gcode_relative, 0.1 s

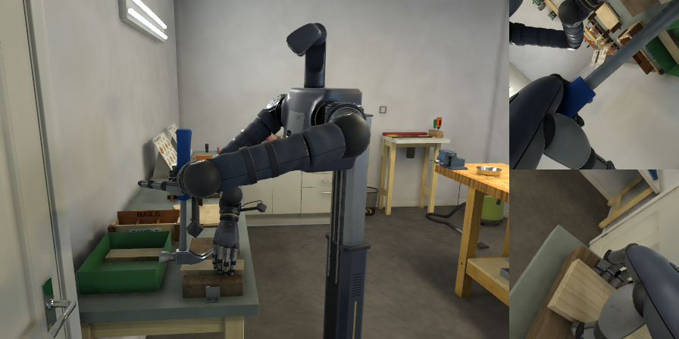R 397 145 15, 10 -2 -100, 30 95 1, 62, tips 16 7 124, 21 84 125, 4 84 125, -13 84 121, -27 80 109. L 600 279 328, 68 -73 -9, 72 65 25, 67, tips 15 12 123, 15 -97 125, 6 -44 74, -10 -38 69, -22 -35 65. Base. Camera 679 1194 568, -32 -92 -22, -94 33 0

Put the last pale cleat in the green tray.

T1 G91 G1 X1.1 Y-1.1 Z12.6 A0.0 B0.0 C0.0 S47.4
T2 G91 G1 X0.0 Y0.0 Z0.0 A0.0 B0.0 C0.0 S68.5
